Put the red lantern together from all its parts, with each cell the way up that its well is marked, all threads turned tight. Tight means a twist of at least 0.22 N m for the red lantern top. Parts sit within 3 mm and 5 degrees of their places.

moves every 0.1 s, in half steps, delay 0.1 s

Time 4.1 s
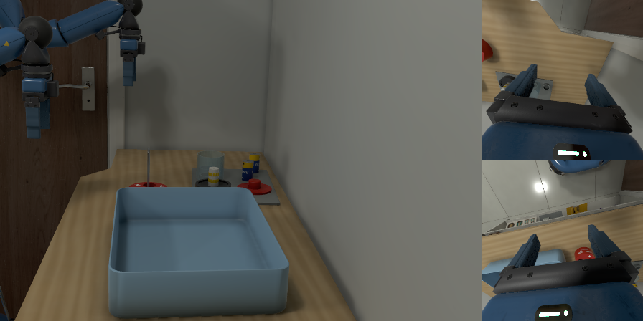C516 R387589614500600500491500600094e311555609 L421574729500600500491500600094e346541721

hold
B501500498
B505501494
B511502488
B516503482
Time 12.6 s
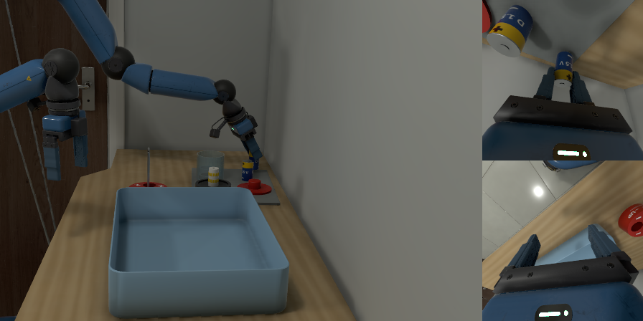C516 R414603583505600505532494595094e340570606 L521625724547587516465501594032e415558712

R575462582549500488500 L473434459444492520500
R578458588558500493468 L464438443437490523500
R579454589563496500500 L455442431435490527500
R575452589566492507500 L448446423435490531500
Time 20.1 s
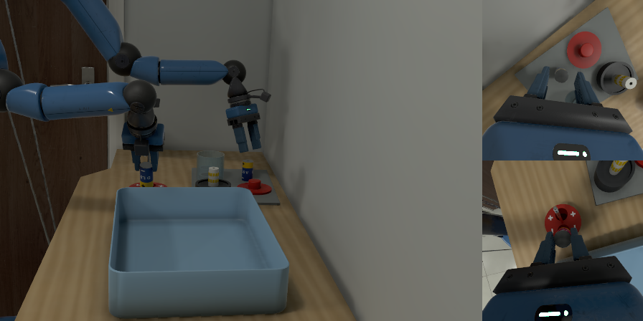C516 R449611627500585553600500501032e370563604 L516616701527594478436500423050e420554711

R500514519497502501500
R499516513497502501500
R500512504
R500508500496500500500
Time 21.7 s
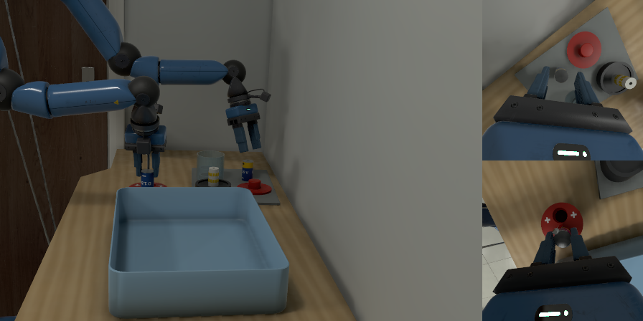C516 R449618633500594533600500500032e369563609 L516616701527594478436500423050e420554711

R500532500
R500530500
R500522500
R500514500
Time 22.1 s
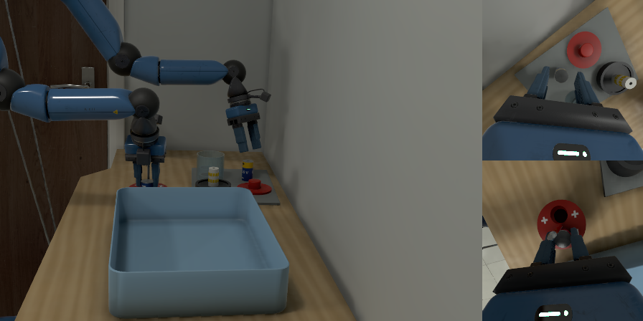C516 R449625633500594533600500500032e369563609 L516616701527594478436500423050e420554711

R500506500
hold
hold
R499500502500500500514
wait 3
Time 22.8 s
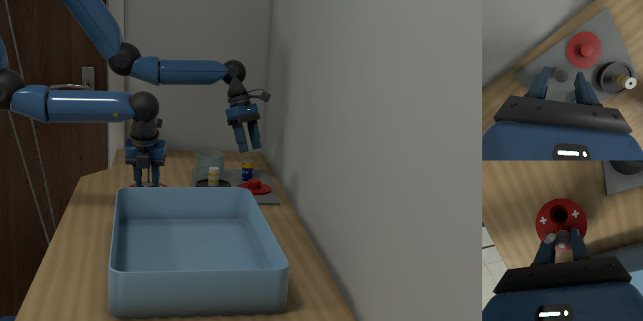C516 R449626633500594533600500500032e370563609 L516616701527594478436500423050e420554711

hold
hold
hold
hold
R498480499 L497514501
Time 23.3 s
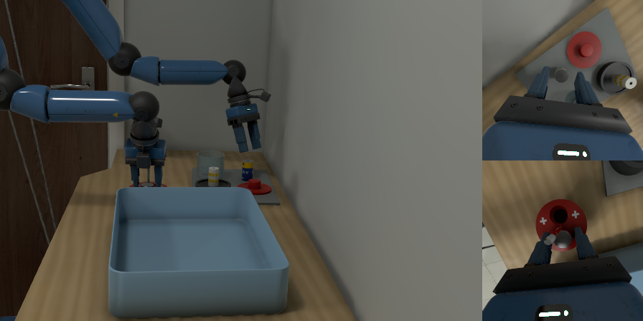C516 R449626633500594533600500500046e370563609 L516616701527594478436500423050e420554711

R499460497498500499500 L497530501
R493450489494502494500 L497538501
R483448478488504488500 L499536502
R460448462482504483500 L499528502
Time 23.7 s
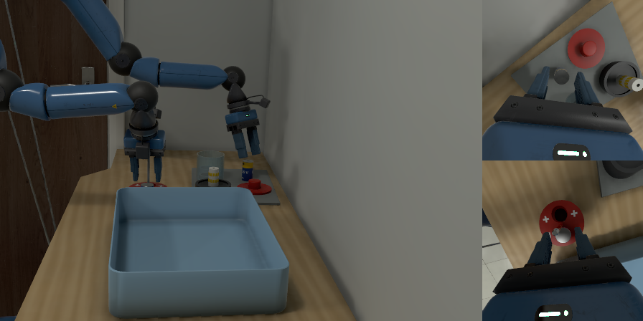C516 R448617631504595530600496498046e365565609 L515622701526594478436500423050e421554712

R436452448478504478500 L497518501500500500470
R419460445478506478500 L498508499
R410464448479506481500
R404466454482504483500
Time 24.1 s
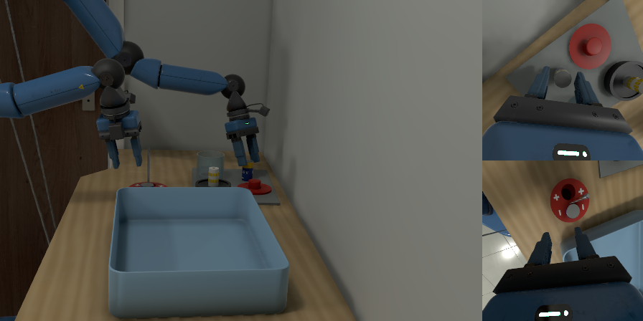C516 R434607620521597514598480496046e341570608 L515626701526594478436500423036e422553712

R405468460484504484500
R415472468487504487500
R427476475489502491500
R447484483494500494500
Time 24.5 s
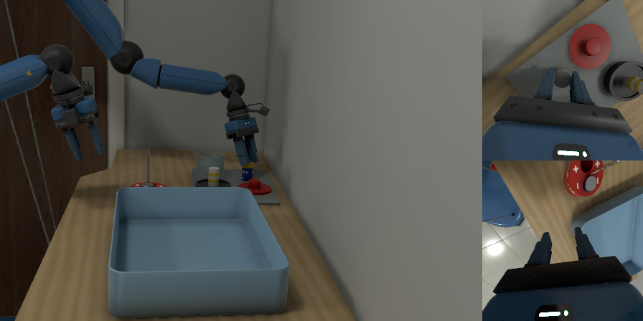C516 R414600612532595503595468497046e317568607 L515626701526594478436500423032e422553712

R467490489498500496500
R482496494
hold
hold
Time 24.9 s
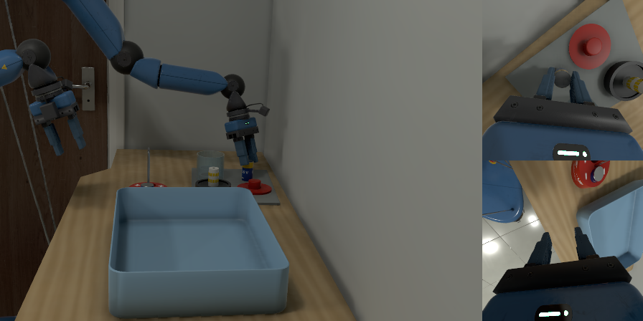C516 R407598610534594501594466497046e311567607 L515626701526594478436500423032e422553712

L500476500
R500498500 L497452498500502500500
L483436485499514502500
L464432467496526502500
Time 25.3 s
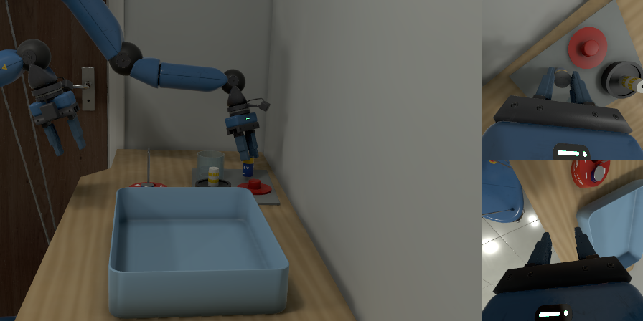C516 R408598610534594501594466497046e311567607 L515621701527594478436500423034e420554711

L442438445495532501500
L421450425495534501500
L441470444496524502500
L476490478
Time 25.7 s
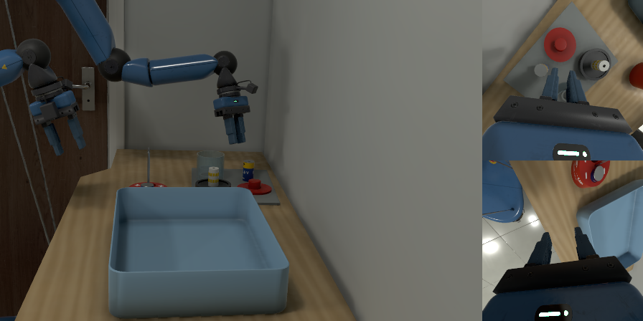C516 R407598610534594501594466497046e311567607 L501606688519593470419498441020e410560708

hold
hold
L519510516500492500530
L537522531503484499500
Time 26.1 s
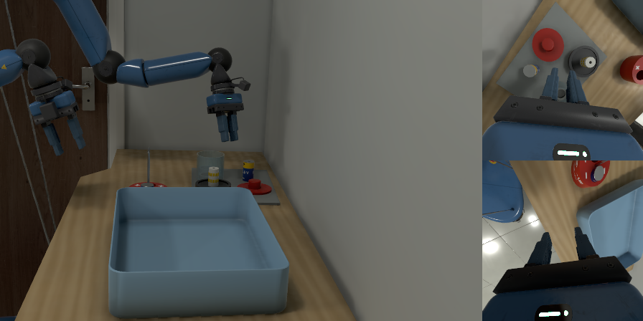C516 R408598610534594501594466497046e311567607 L501606687518593469419497442020e411560709

L556532547505474499500
L565538555505466499500
L554530546503472499500
L535520530501482498500
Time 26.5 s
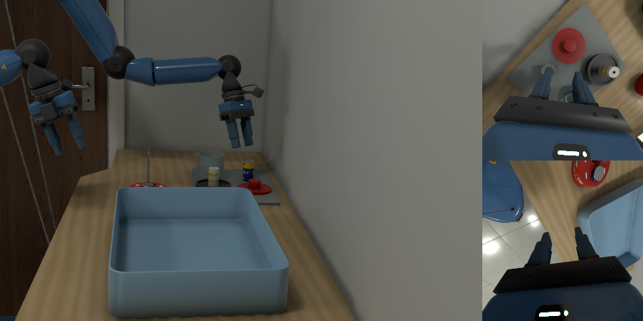C516 R407598610534594501594466497046e311567607 L513614698524594476432499427050e420554711

L518510517
hold
hold
hold
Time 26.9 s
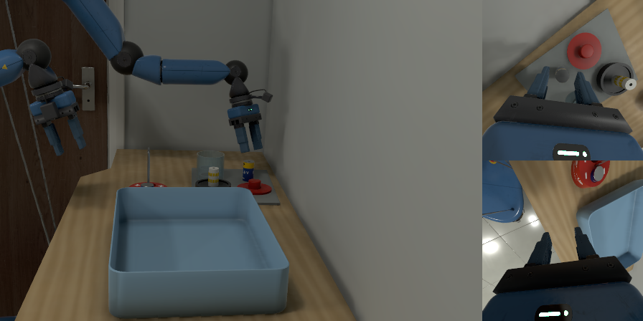C516 R408598610534594501594466497046e311567607 L517616701526594478436499423050e422553712

hold
hold
hold
L498514499
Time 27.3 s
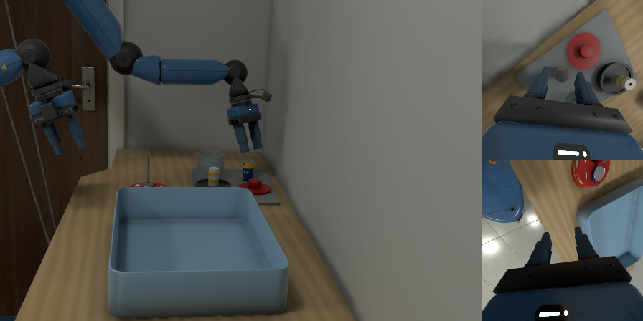C516 R408598610534594501594466497046e311567607 L516616701526594478436500423050e421553711

L497530498
L498536496
L498536499
L500530500
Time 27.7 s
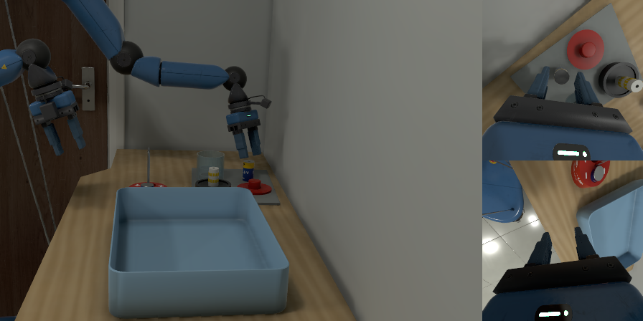C516 R407598610534594501594466497046e311567607 L516622700526594478436500423050e422553711

L500520500
L500508500
hold
hold
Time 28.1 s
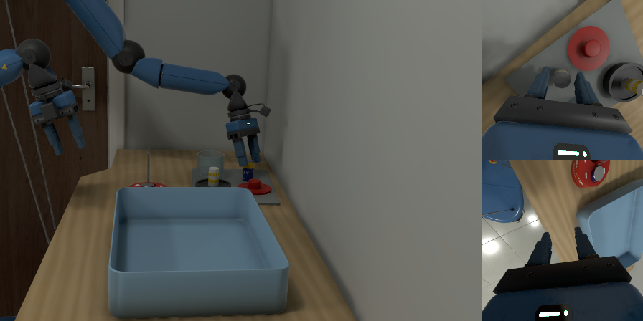C516 R407598610534594501594466497046e311567607 L516626700526594478436500423050e423552711

L500500500500500500470
hold
hold
hold
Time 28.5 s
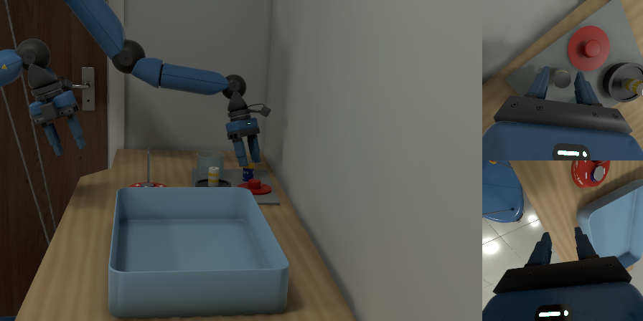C516 R407598610534594501594466497046e311567607 L516626700526594478436500423041e423552711

hold
hold
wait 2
L500476500
L497452498500502500500
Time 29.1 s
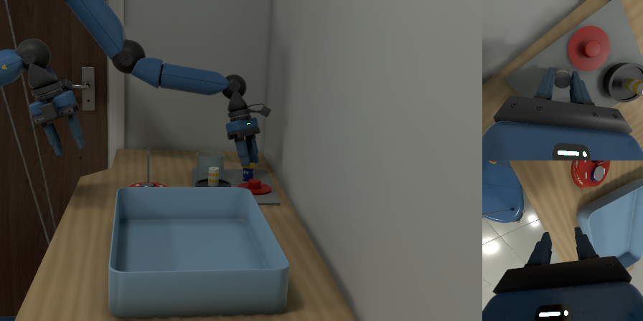C516 R408598610534594501594466497046e311567607 L516626700526594478436500423032e422553711

L483436485500512500500
L463430469497522501500
L438438447495530501500
L418448430493534500500
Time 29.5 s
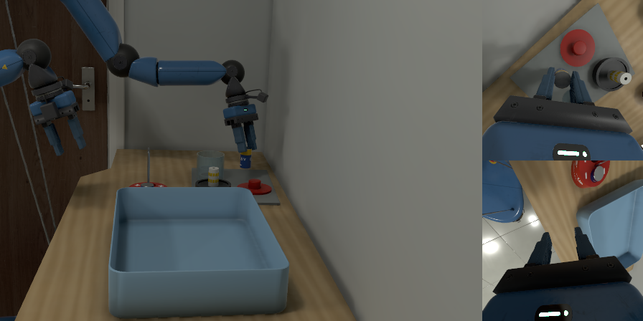C516 R408598610534594501594466497046e311567607 L510612695523594474428499431032e415558710

L409462422493532500500
L404472419493530500500
L399480419493530500500
L399486419493530500500
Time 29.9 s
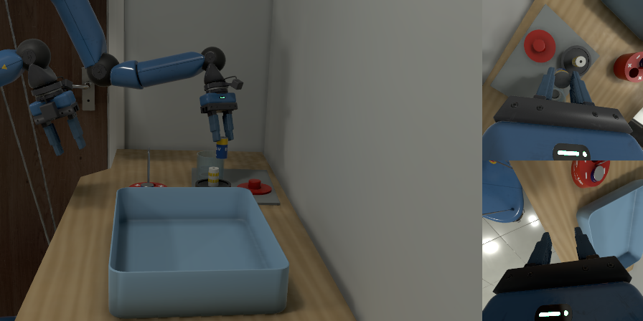C516 R407598610534594501594466497046e311567607 L490604678517592465413497450032e400565706

L399492419492530498500
L398498421490530497500
L398506421490530497500
L401514424489530496500
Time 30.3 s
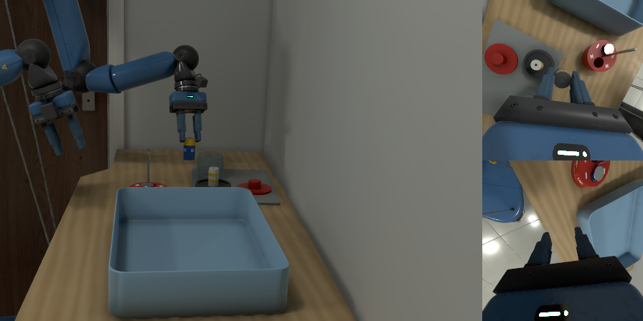C516 R407598610534594501594466497046e311567607 L468603661510590457404497471032e385569706

L412522433489530496500
L430528446489528496500
L456530464490522497500
L481528484494514499500
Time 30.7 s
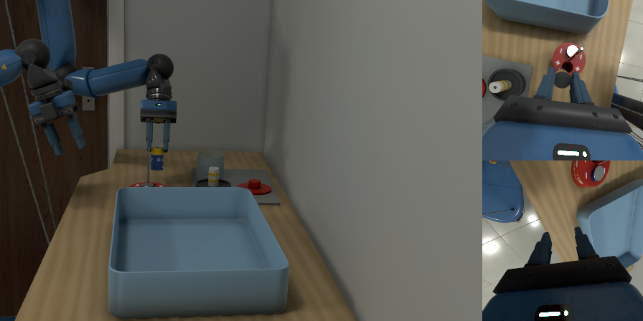C516 R407598610534594501594466497046e311567607 L450608648503586449400499492032e375570708

L493518496497506498500
L497506501498502499500
hold
hold
